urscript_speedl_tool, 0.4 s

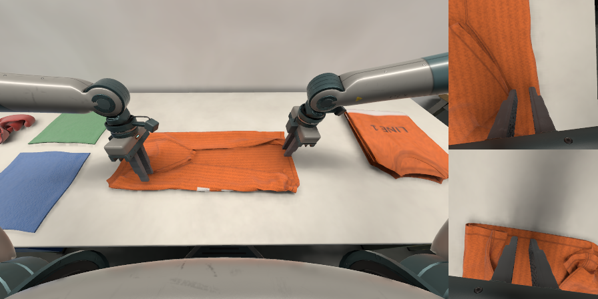R 243 461 353, 0 100 8, 0 8 -100, 22. L -261 448 242, 0 97 -23, -1 -23 -97, 23. Base. Head 0 52. Camera 1288, 0 79 61, 100 0 0

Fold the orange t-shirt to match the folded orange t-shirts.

speedl(in_tool([0.003, 0.016, -0.041, -0.10, -0.01, -0.14]), a=5) # right
rq_move(211) # right
speedl(in_tool([-0.007, 0.010, -0.054, 0.02, 0.00, 0.00]), a=5) # left
rq_move(210) # left
set_base([0.000, 0.000, 0.000])
set_head([0.00, 0.00])
